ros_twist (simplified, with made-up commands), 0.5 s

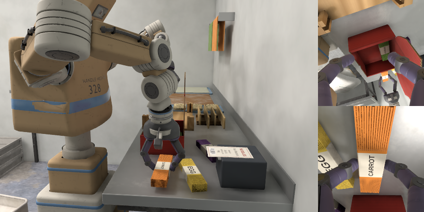R 372 -283 36, 1 26 -97, -100 3 0, 35, tips 0 -25 146, 0 26 147. L 336 161 173, 11 -45 -89, 96 -17 20, 51, tips 0 34 146, 0 -33 146. Base. Camera 441 -949 343, -12 97 -21, 99 12 0

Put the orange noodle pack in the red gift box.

right_twist: {linear: {x: -0.049, y: 0.080, z: 0.144}, angular: {x: 0.01, y: 0.06, z: 0.03}}
right_gripper: {position: 0.020}
right_thumb: {thumb_x: 0.000, thumb_y: 0.000, thumb_z: 0.000}
right_index: {index_x: 0.000, index_y: 0.000, index_z: 0.000}
left_twist: {linear: {x: -0.001, y: -0.001, z: 0.000}, angular: {x: 0.00, y: 0.00, z: 0.00}}
left_gripper: {position: 0.051}
left_thumb: {thumb_x: 0.000, thumb_y: 0.000, thumb_z: 0.000}
left_index: {index_x: 0.000, index_y: 0.000, index_z: 0.000}
cmd_vel: {linear: {x: 0.000, y: 0.000}, angular: {z: 0.000}}
